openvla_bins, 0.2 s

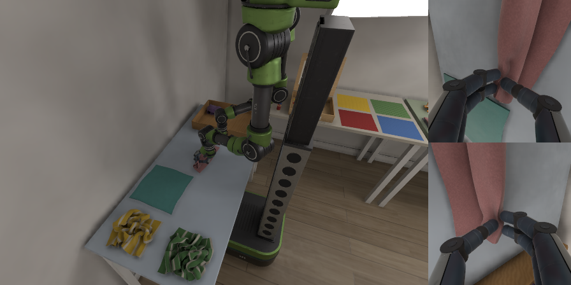R -17 -1 1381, -50 51 70, -79 -60 -13, 2, tips 0 -10 145, 12 9 146, -12 9 146. L -92 109 1250, -50 51 70, 79 60 13, 0, tips 0 9 142, 12 -7 145, -12 -9 145. Base. Camera 1760, 0 -75 -66

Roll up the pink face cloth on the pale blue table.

131 126 125 131 121 136 2 128 128 128 128 128 128 128 128 128 132 129 128 132 121 136 0 128 128 128 128 128 128 128 128 128 128 128 128
